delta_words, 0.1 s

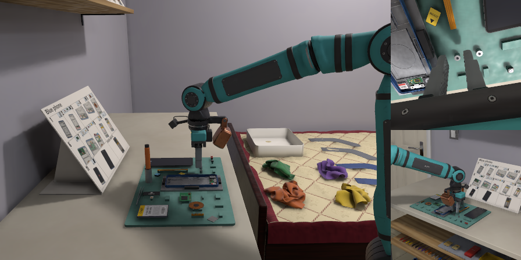R 7 428 1054, 0 100 0, -1 0 100, 23. Base. Camera 1274, 0 29 96, 100 1 0

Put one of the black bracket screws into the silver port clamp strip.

R left 4 down 3 away 1 open 29 B500500500
